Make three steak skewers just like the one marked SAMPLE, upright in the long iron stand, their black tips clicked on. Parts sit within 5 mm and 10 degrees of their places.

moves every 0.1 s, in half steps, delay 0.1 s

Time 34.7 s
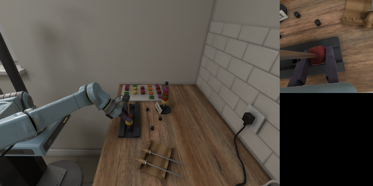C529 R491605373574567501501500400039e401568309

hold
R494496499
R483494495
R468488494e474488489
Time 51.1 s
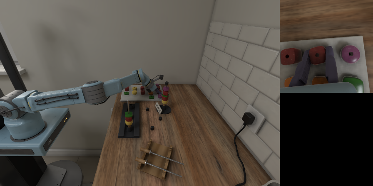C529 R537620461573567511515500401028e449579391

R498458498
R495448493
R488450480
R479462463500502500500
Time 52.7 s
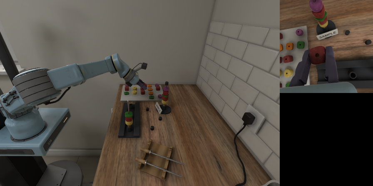C529 R506584411574567506507500400028e419545339

R451466417500504500500e428476438
R448472414500504502500e426482438
R448480412500504502500e424490438
R448486412500504500500e422496441
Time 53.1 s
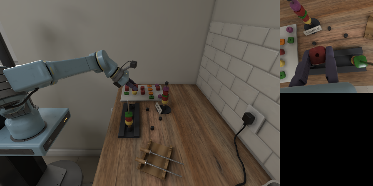C529 R495577393574567504505500400028e403541326

R453492417500504500500e427502446
R459498428500504500500e437508454
R470500448e454508468
R480500469500502500500e470504481
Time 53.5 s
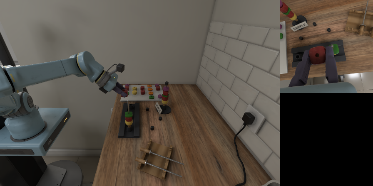C529 R485576376574567502502500400028e388543316

R492500487e488502492
hold
hold
hold
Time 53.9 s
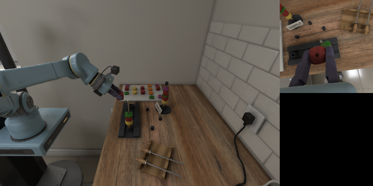C529 R483576373574567501501500400028e387543314

R512502500
R524502500
R534504498
R536506500
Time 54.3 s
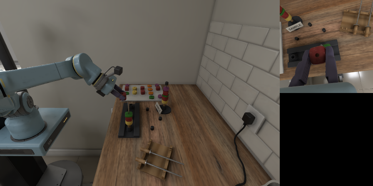C529 R487576373574567501501500400028e390544316

R526510499e523516504
R512514500e514516498
R502518500e507514495
R500526500e507514495
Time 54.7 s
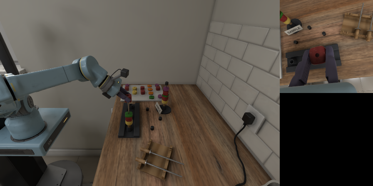C529 R491579373575567501501500400028e394547316

R500542500e509522492
R500556500e512530490
R500560500e514534487
R500552500e512530490
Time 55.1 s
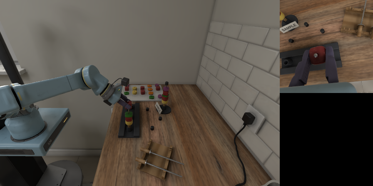C529 R491590373574567501501500400028e396553313

R500538500e509524492
R500524502e506514497
R500510500e504506499
Re500500500
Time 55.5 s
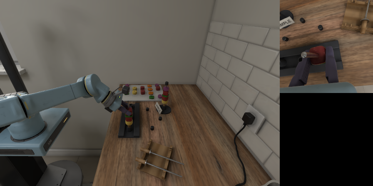C529 R491596373575567501501500400028e397556312

hold
hold
R500502500500500500512
hold
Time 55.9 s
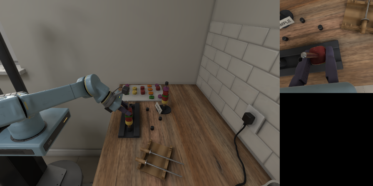C529 R491596373575567501501500400032e397556312

hold
hold
R498498500
R489494496
R477490494
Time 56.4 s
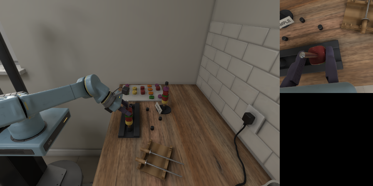C529 R491596373575567501501500400040e396555312

R459484495e466482490
R450478503e462476493
R461480519e480474504
R482488538e506474519
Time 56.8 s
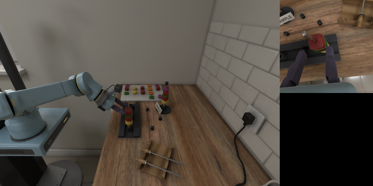C529 R482592373575566501501500400040e390551311

R503496560500498502500e535474536
R515498583e558474551
R522500598500498500500e569474565
R523500604500496500500e570476573
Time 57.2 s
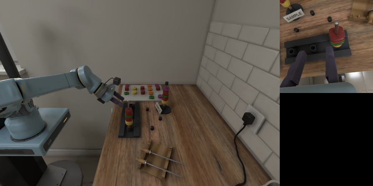C529 R483591388574567502502501400040e401545322

R523498606500496500500e569480577
R525500605e567486581
R529504603500498500500e567496581
R538508599500496500500e567508579
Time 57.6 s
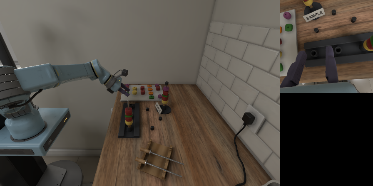C529 R488591411574567504504500400040e416542339

R553518590500496500500e566524575
R563526580500496498500e566538571
R574534564500496498500e564552562
R583538552500496500500e561564554
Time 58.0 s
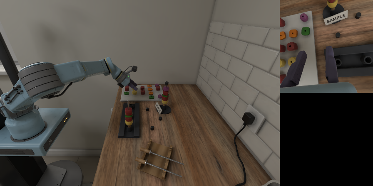C529 R501595430574567505507500400040e431549355

R590544547e555568555
R589544543500496500500e548568554
R582540538e540562554
R573536532e531554549
